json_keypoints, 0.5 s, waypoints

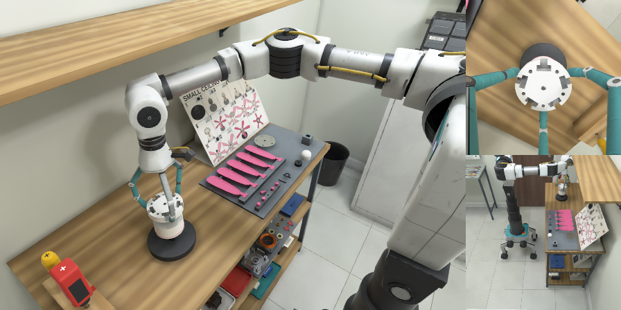R 560 153 959, 0 1 -100, -11 99 1, 90, tips 0 -51 199, 44 27 199, -45 26 199. Base. Camera 95 470 1544, 47 -63 -61, -80 -60 0
{"arm": {"points": [559.7, 151.8, 1078.7, 566.2, 97.9, 958.3, 554.3, 207.5, 959.0], "thumb": [0.0, -51.2, 199.2], "index": [43.9, 26.9, 199.4], "middle": [-44.9, 25.8, 199.5]}, "base": [0.0, 0.0, 0.000]}

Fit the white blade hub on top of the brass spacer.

{"arm": {"points": [563.9, 151.5, 1077.8, 569.5, 104.9, 957.5, 559.2, 199.6, 958.1], "thumb": [0.0, -34.3, 197.4], "index": [22.2, 14.2, 196.4], "middle": [-22.2, 12.5, 196.5]}, "base": [0.0, 0.1, 0.000]}
